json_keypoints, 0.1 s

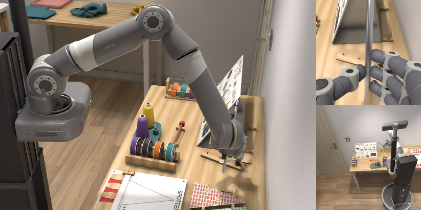R 673 40 143, 19 71 -67, 95 -30 -5, 3, tips 0 -15 175, 30 11 178, 0 12 178, -30 12 177. Base. Camera 416 -1146 1010, 0 86 -51, 100 1 1
{"arm": {"points": [650.5, -45.1, 224.2, 662.3, 43.9, 143.8, 684.3, 37.1, 142.7], "thumb": [0.0, -14.8, 175.2], "index": [30.3, 10.8, 177.5], "middle": [0.0, 11.5, 177.6], "ring": [-30.3, 12.3, 177.3]}, "base": [0.0, 0.0, 0.000]}

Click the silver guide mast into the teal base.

{"arm": {"points": [608.7, -52.2, 210.4, 620.2, 53.8, 154.6, 639.7, 49.5, 153.8], "thumb": [0.0, 16.0, 158.0], "index": [30.3, -5.5, 170.4], "middle": [0.0, -5.2, 170.3], "ring": [-30.3, -3.6, 170.8]}}
